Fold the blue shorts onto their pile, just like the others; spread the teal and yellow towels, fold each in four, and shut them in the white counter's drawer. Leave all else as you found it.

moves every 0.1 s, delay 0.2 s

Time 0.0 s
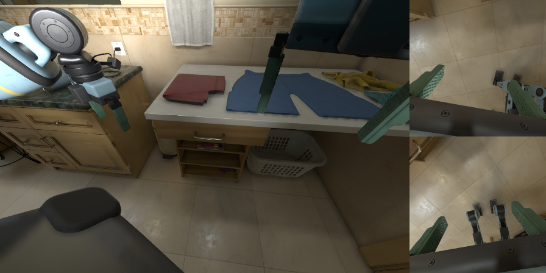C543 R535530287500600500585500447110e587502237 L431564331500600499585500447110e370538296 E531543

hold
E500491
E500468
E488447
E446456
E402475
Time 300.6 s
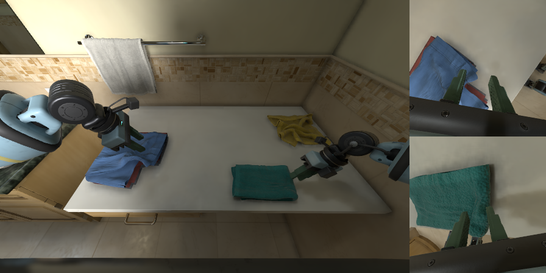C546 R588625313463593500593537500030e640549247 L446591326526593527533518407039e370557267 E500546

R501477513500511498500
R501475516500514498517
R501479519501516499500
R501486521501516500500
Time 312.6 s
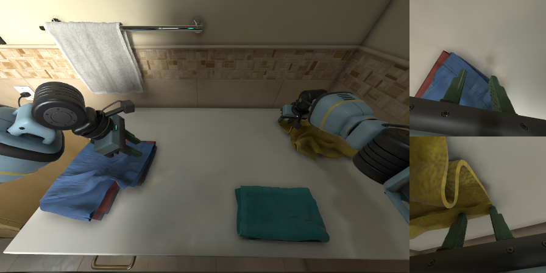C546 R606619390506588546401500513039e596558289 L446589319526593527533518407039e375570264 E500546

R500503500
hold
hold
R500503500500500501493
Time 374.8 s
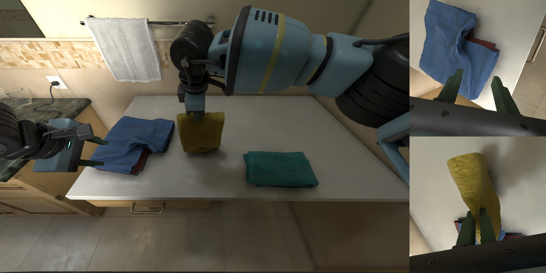C546 R494573337500596528499528404009e567523294 L425582309509588547499547412049e359557243 E500546

R500511478
R500512478501501500500
R500513479501501500500
R500513480502500500500
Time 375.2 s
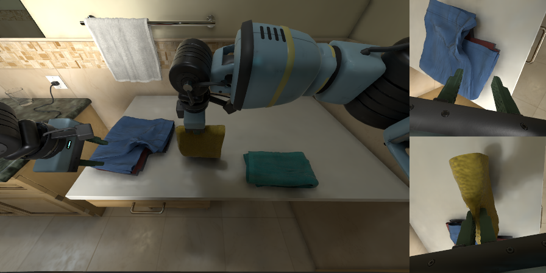C546 R494578327500595530499530405009e570524294 L425582309509588547499547412049e359557243 E500546

R500511483
R500508488
R500504494
hold
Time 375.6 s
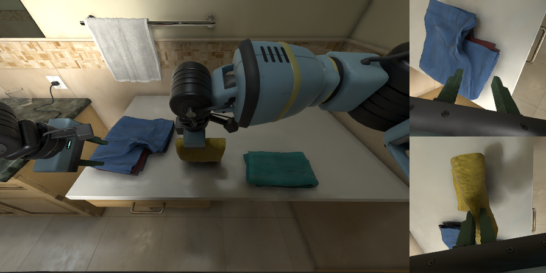C546 R494583319500595532499532405009e571525295 L425582309509588547499547412049e359557243 E500546

R500500500
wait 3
R500500500501500500500
R500501498
R500504495e500496499
R500509491501501500500e499499500
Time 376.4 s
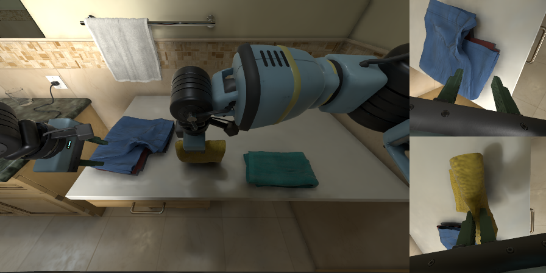C546 R494583319500595532500532405009e571525295 L425582309509588547499547412049e359557243 E500546

R499512486502501500500
R499515483502500500500
R500516483502500500500
R500515484
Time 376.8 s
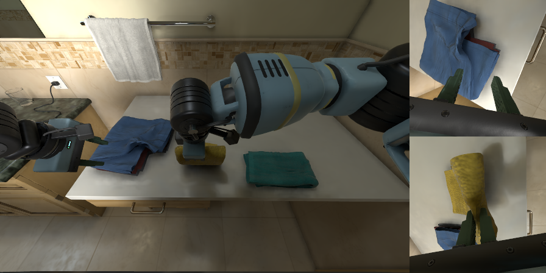C546 R494588314500594534499534406009e570526295 L425582309509588547499547412049e359557243 E500546

R500516484501500500500
R500516484502500499500
R500516485
R500517485502501500500
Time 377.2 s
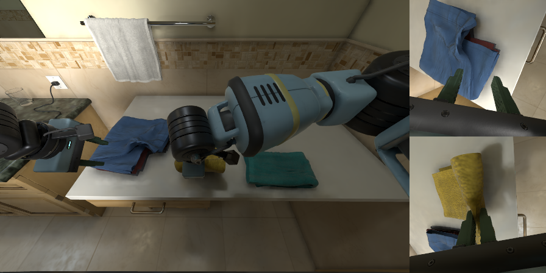C546 R494595307500593536500536407009e568529296 L425582309509588547499547412049e359557243 E500546

R501518485502501500500
R500517486503500500500
R500517486
R500518485502500500500
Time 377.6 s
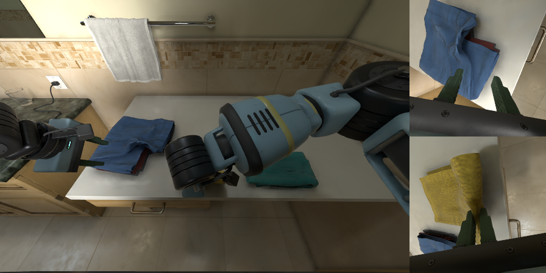C546 R494602300501592538499538408009e566532297 L425582309509588547499547412049e359557243 E500546

R500517486503500500500
R500517486503500500500e489507501
R500517485502500500500e490508501
R500514487502500500500e489509500
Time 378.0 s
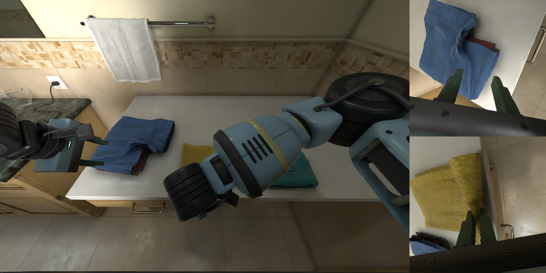C546 R494610294501591542500542409009e561537297 L425582309509588547499547412049e359557243 E500546

R500511490e491506500
R500508494501501500500
R500503497
R500500499501500500500
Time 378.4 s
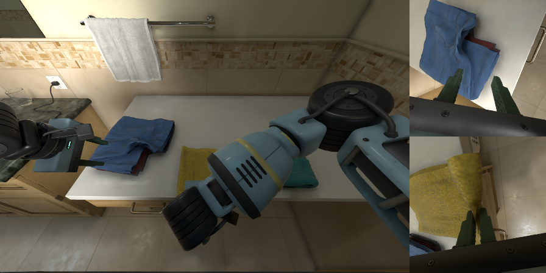C546 R494616289501590544500544410009e558539297 L425582309509588547499547412049e359557243 E500546

hold
hold
hold
hold
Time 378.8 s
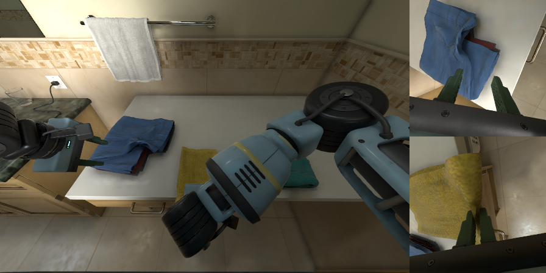C546 R494616288501590545500545410009e557539297 L425582309509588547499547412049e359557243 E500546

R501500501
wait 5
R500500500500500500522
R500498498
R500495497
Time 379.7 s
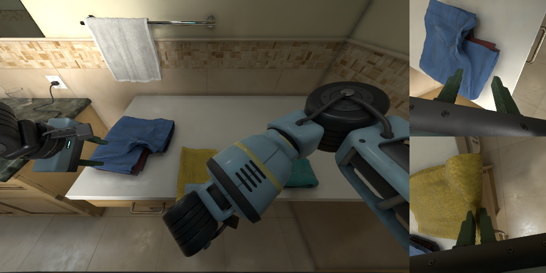C546 R494616289501590544500544410011e558539297 L425582309509588547499547412049e359557243 E500546

R500494496
R500494496
R499494497
R499493497
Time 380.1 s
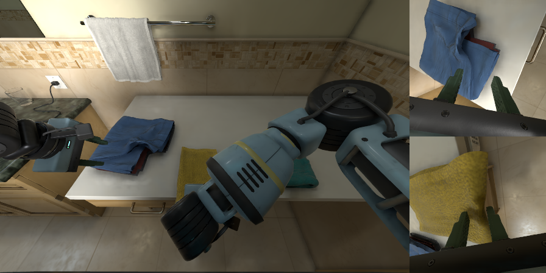C546 R494614287501590544500544410031e557538297 L425582309509588547499547412049e359557243 E500546

R500493497
R501494497
R501494498
R500494498
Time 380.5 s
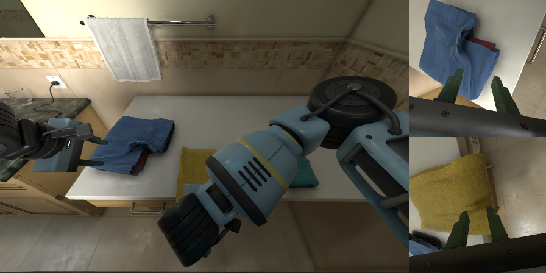C546 R494611286501590544500544410031e557537297 L425582309509588547499547412049e359557243 E500546

R499496499
hold
R500500500
hold
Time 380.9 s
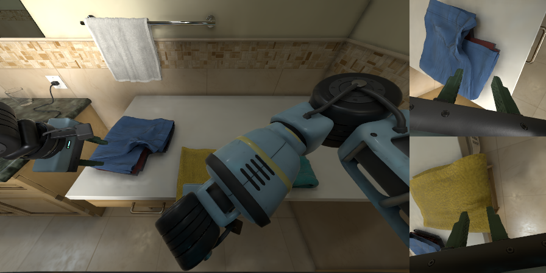C546 R494609285501590545500545410031e557536297 L425582309509588547499547412049e359557243 E500546

hold
R504491500499496500519
R509480501497492500500
R516472502496488500500
R521470502495485500516
R526476504495484499500
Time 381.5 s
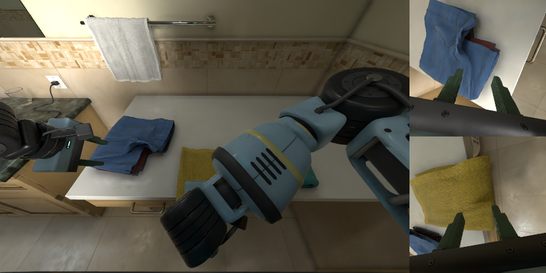C546 R497603285497591542507542409050e566530296 L425582309509588547499547412049e359557243 E500546

R529485507495484498500e551489488
R532490510496484498500e553492484
R535492512497484498500
R538494513496483498500
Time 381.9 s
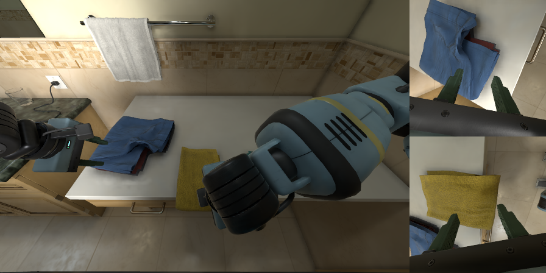C546 R508594288489594533530535411066e589525291 L425582309509588547499547412049e359557243 E500546

R540494516496483497500
R541495518497483497500
R542496518497483498500e543504467
R543497517497483497500
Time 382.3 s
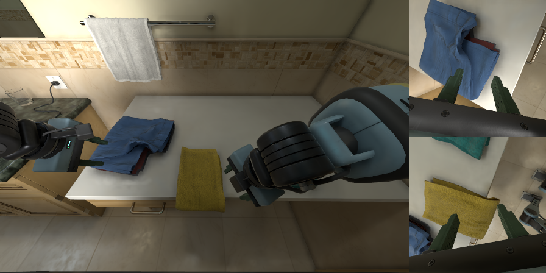C546 R525591294485596525552529420066e612527279 L425582309509588547499547412049e359557243 E500546

R542498517497484497505
R541499517497484497500
R540500516497483497500
R540501515498483496500
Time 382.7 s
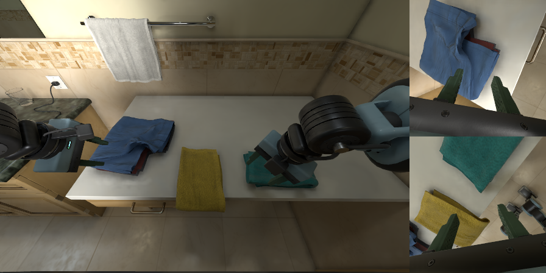C546 R544590301483597516571523434071e627531265 L425582309509588547499547412049e359557243 E500546

R540502514499484496500
R541504514499484496500e511505484
R541505515499483496500e508503487
R540506515499483496500e506503490
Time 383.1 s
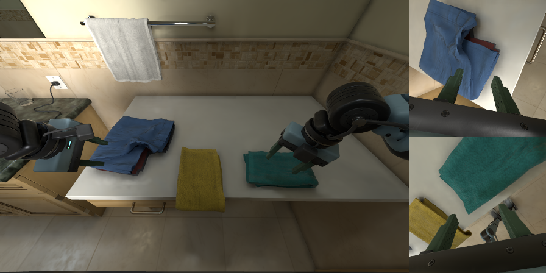C546 R562591308485598509586517453071e633534257 L425582309509588547499547412049e359557243 E500546

R540507514499484496500
R540507514499484496500
R539508514499484496500
R532508512499487497500
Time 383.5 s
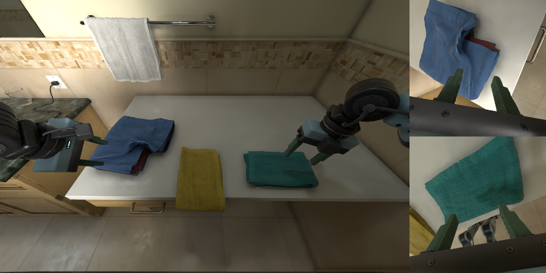C546 R580593314489599503596512475071e636536253 L425582309509588547499547412049e359557243 E500546

R523506508500491497500
R512503504500495498500
hold
hold
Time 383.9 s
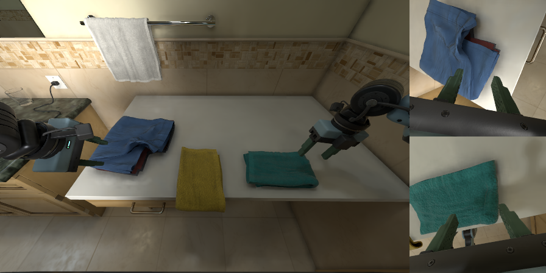C546 R592596318492600500599508492071e636537252 L425582309509588547499547412049e359557243 E500546

hold
hold
L497502506498499502475
L492504514495499505500
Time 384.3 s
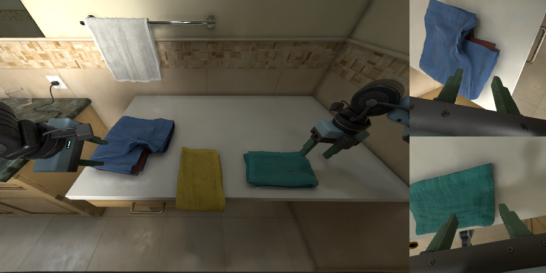C546 R593596318493600500599507493071e636537252 L425582309509588547499547412049e359557243 E500546

L488508522493498507500
L487511526491497509500
L488513527490496510500
L489514527490496511500
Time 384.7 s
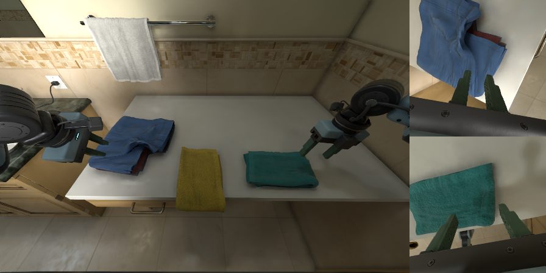C546 R593596318493600500599507493071e636537252 L421585318499593538498538408024e364560253 E500546

L492515526490497511500e522501531
L495515527490498510500e521493530
L497517528490499510500e522487530
L499520528490500510500e524487529
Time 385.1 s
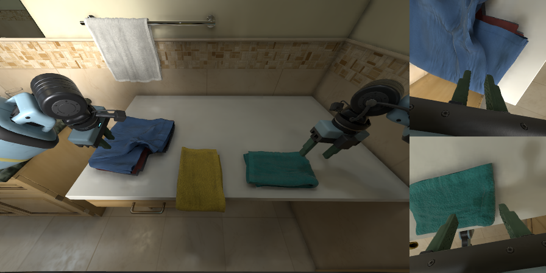C546 R593596318493600500599507493071e636537252 L417592330482596523497522403024e374561267 E500546

L499522526490501510500e527489529
L500523523490501510500e528497525
L504522516492500508500e526499521
L509519509494500506500e521497516
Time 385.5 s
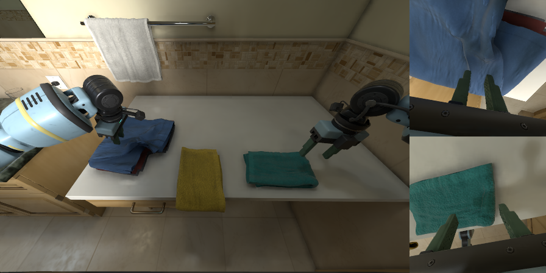C546 R593597318493600500599507493071e636537252 L417601341468594507494506400024e385557279 E500546

R500500500 L513515503e515500511
L515510501
L511506500
L504502500
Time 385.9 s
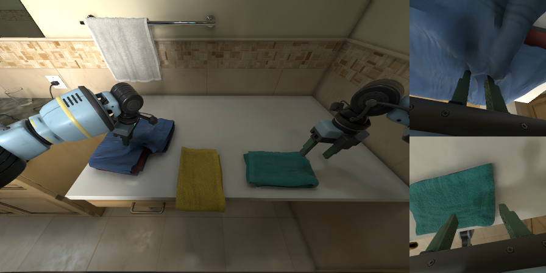C546 R593596318493600500599507493071e636537252 L422608344463593502494500400024e392557284 E500546

hold
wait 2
L504501500
L509501500
L515501500500500501500
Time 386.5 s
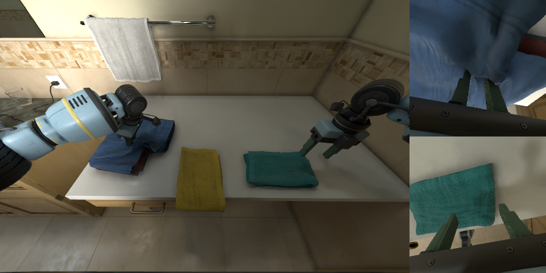C546 R593596318493600500599507493071e636537252 L423608344463593502494500400024e393557285 E500546

L518502499e511496507
L519502499e511493507
L520501499e511495506
L519502498e511499506
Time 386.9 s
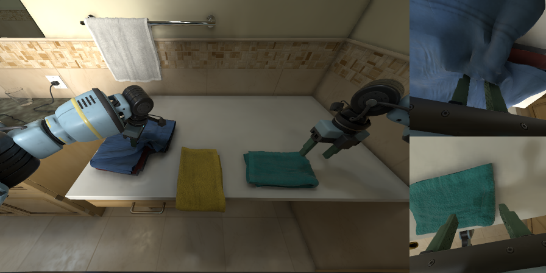C546 R593596318493600500599507493071e636537252 L429609343462592502494500400024e398556287 E500546

L519503498e512502506
L519502498e512498506
L520502498e512492506
L520502498e512494506
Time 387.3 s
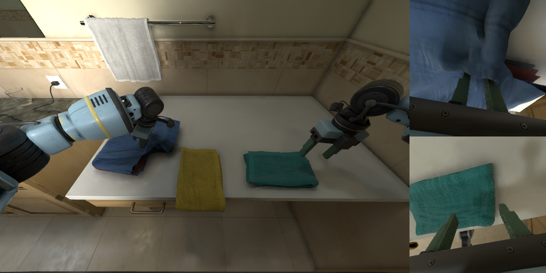C546 R593596318493600500599507493071e636537252 L438610343462592502494500400024e403556290 E500546

L519503497
L519502497
L519502497
L520502497
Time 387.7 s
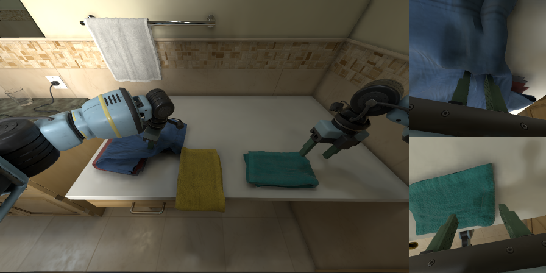C546 R593596318493600500599507493071e636537252 L446611341462592502494500400024e408555292 E500546

L519501498e514495505
L519500498e514490505
L519498498e513493504
L515499498e511498503
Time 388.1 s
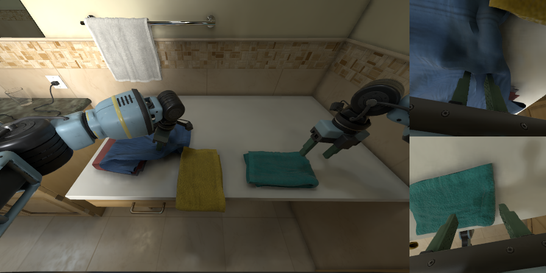C546 R593596318493600500599507493071e636537252 L454611340462592502494500400024e414553294 E500546

L511499499
hold
L502500499
hold
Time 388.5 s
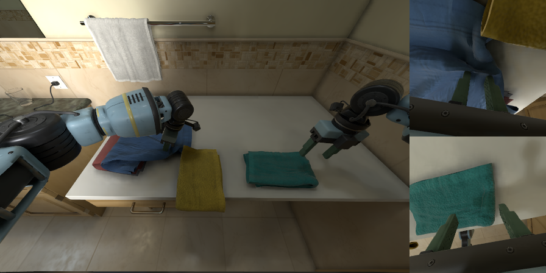C546 R593597318493600500599507493071e636537252 L460611340462592502494500400024e418553295 E500546

L500500500
hold
L500499500
L501492500500500499500
L502484501500500498540e497488500
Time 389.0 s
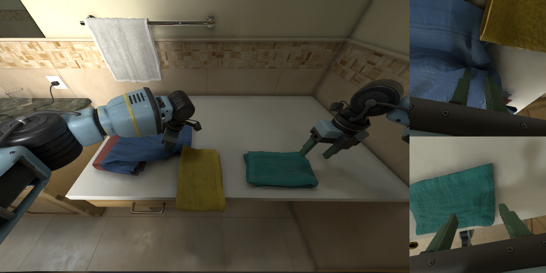C546 R593597318493600500599507493071e636537252 L460611340462593502494500400024e418553295 E500546

L502479501501500497540e495483500
L500478501500500495540e492481499
L495481504500500492500e486482497
L488486508500499490500e481489495
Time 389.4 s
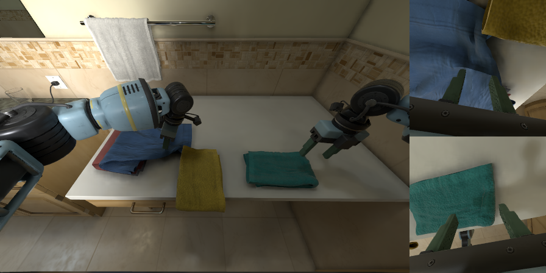C546 R593596318493600500599507493071e636537252 L461603340467594502494500400055e416546295 E500546

L480490511499499489500e476496492
L474491514499499488500
L470494516500498488500
L468496516500498489500
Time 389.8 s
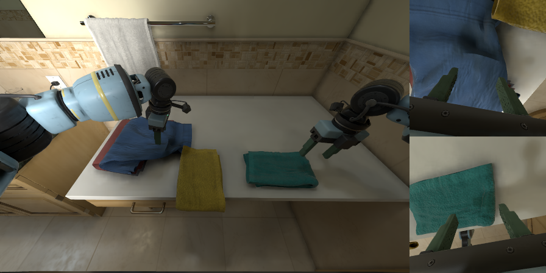C546 R593597318493600500599507493071e636537252 L453598345482598501496500400066e406543292 E500546

L469498515499499489500
L471500514499500488500
L471502513500499488500
L469504514500499488500
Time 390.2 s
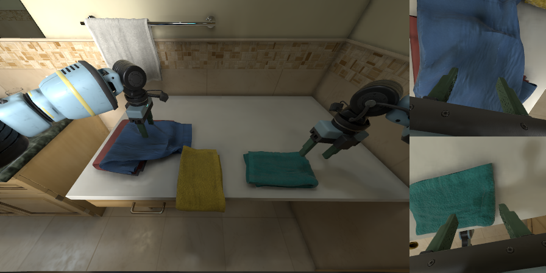C546 R593597318493600500599507493071e636537252 L440596351500600500498500400066e397546288 E500546

L471506513500499488500
L475509511500499488500
L482512507501499490500
L489515504500500492500
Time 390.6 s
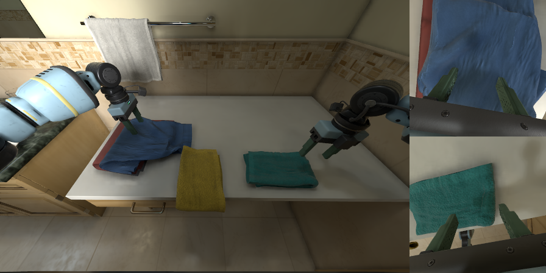C546 R593597318493600500599507493071e636537252 L428599357519598500499500400066e392550285 E500546

L496517502500500496500
L499517501
L500510500
hold
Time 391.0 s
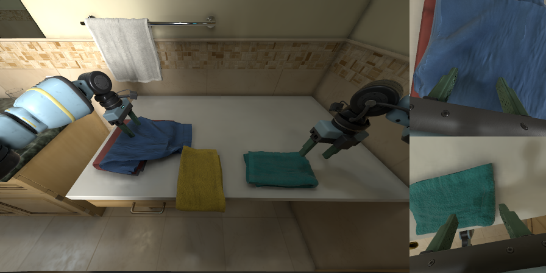C546 R593597318493600500599507493071e636537252 L425606358526597500499500400066e391554284 E500546

hold
L500500500
hold
L500501500
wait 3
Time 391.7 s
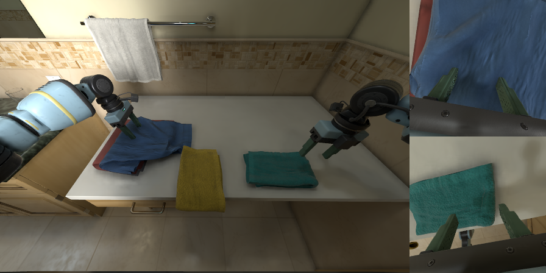C546 R593597318493600500599507493071e636537252 L425607358526597500500500400066e391554284 E500546

L500501499
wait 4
L500501500
hold
hold
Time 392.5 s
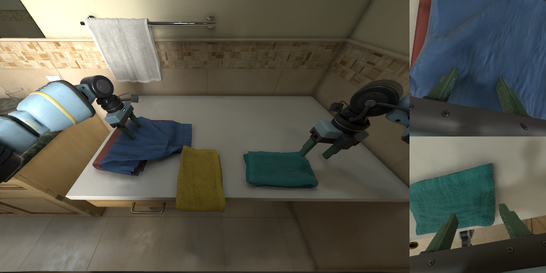C546 R593597318493600500599507493071e636537252 L425607358526597500500500400066e391555284 E500546

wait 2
L500504500
L499507500
L497507500
L494505500499500500500
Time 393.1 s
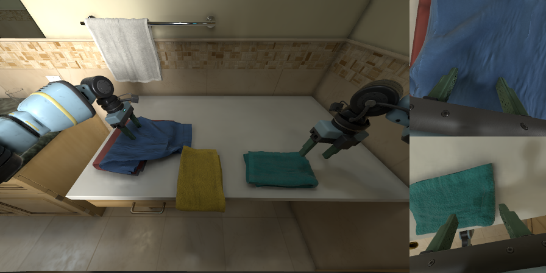C546 R593597318493600500599507493071e636537252 L425609358526597500500500400066e391555284 E500546

L489503501
L486502501
L485501500
L485501500
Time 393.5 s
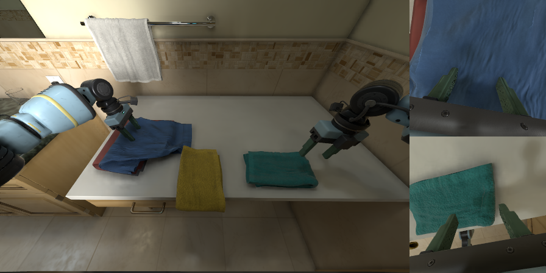C546 R593597318493600500599507493071e636537252 L421610358526597499500500400066e391556283 E500546

L485501501
L486501501
L486500501
L487500500
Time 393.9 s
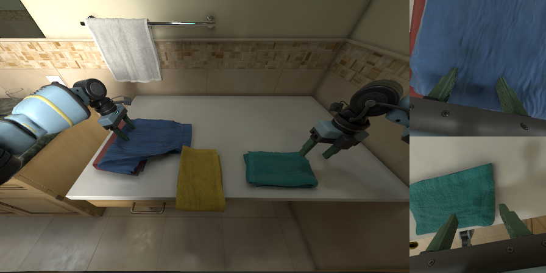C546 R593597318493600500599507493071e636537252 L415610359526597499499500400066e390556283 E500546

L489500500
L492501501
L496501501
hold
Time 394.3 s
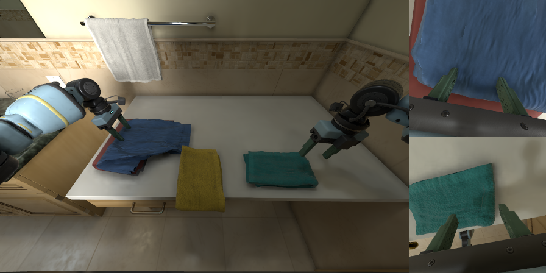C546 R593597318493600500599507493071e636537252 L410610359526597500500500400066e389556282 E500546

hold
L498492500500499501497
L497484500500497501494
L499480499501494501500
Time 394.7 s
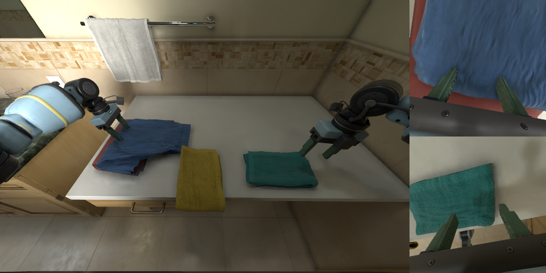C546 R593597318493600500599507493071e636537252 L409609359525597500500500400065e389555282 E500546

L503480499501490502500
L509482499501485502500
L516485499500483501500e493492495
L522488498500482500500e495491498
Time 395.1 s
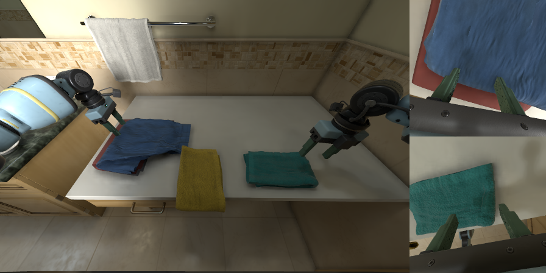C546 R593597318493600500599507493071e636537252 L411601358523597505515501401060e386552280 E500546

L527489497501482501500e497496498
L531490497501482501500e501499501
L533492498500482501500e505496504
L534495498500482501500
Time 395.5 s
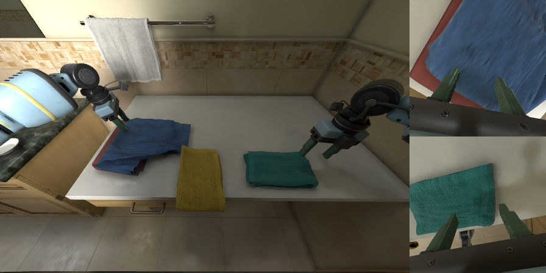C546 R593597318493600500599507493071e636537252 L422596357519598511542502409060e384550280 E500546

L534496499501481501500
L532498499500481501500
L529499500499482501500
L528501500499482501500
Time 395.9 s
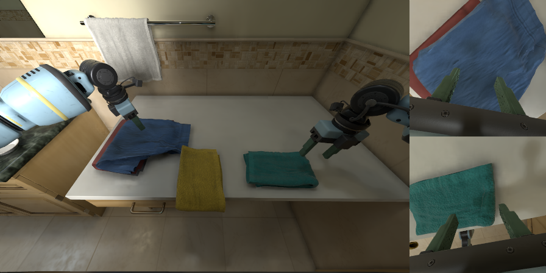C546 R593596318493600500599507493071e636537252 L436594356513598516565504424060e389548283 E500546

L529502500499482501500
L529503500499482501500
L529504501499482501500e522497512
L530506501499482501500
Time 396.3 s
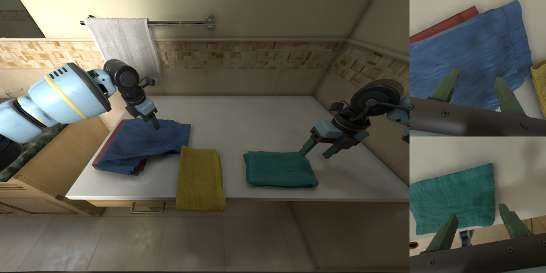C546 R593596318493600500599507493071e636537252 L449595356506598517583504445060e397548288 E500546

L530507501499482501500
L530509500498481501500
L531510500498481501500
L532511501499482502500
